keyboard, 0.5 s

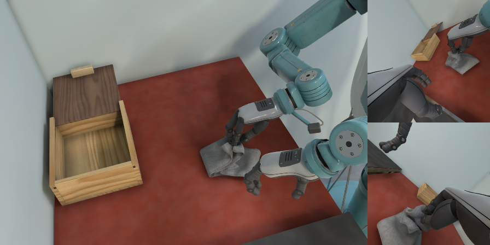R 74 672 577, -46 89 -6, -88 -46 -12, 0, tips 15 36 124, 22 50 126, 8 51 126. L 134 613 390, 0 100 0, 96 0 -29, 60, tips 15 -9 124, 21 -84 125, 4 -84 125. Base. Camera 1575, -6 72 69, 100 9 0

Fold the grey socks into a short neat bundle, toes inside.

R> d33 f20 w3 k1 e2 j4 thumb -3 -35 15 index 3 34 12 middle 0 23 7 L> x1
